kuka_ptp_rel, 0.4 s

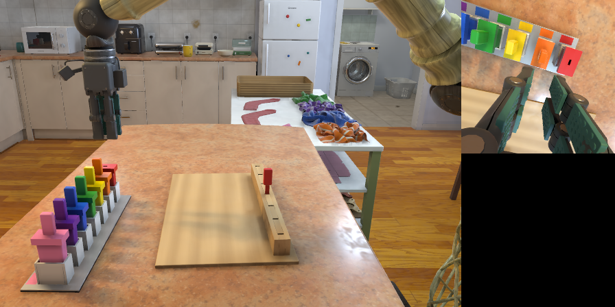R joints 135 16 -37 74 18 -63 -5, 758 -693 204, 0 1 -100, -66 -75 -1, 23. Torso joints 649. Base. Camera 1112 126 454, -62 -71 -34, -75 66 1

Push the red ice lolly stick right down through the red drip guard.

PTP_REL {A1 7.18, A2 -4.51, A3 0.15, A4 17.66, A5 -0.26, A6 9.48, A7 -2.28}
